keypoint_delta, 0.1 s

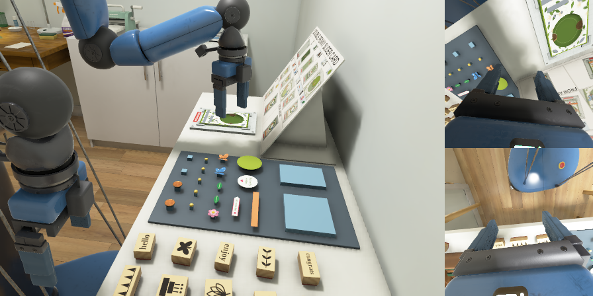R -215 357 304, -8 100 0, 6 0 100, 94. L 36 312 722, 4 100 0, 68 -3 73, 71. Base. Camera 1226, 2 52 86, 100 -4 0

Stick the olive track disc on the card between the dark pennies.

R500500500 L512503475487503505508499488 B500500500
